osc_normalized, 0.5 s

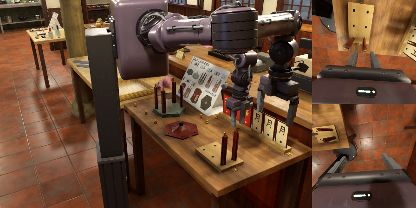R 412 -352 398, 0 0 -100, 25 -97 0, 110. L 446 -65 216, 0 0 -100, 96 28 0, 36. Base. Camera -123 -1087 826, 18 89 -41, 98 -22 -4

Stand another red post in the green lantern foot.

[0.000, 0.000, 0.000, 0.000, 0.000, 0.000, -1.00, 0.007, 0.006, -0.355, 0.001, 0.001, -0.014, 0.35, 0.000, 0.000, 0.000]
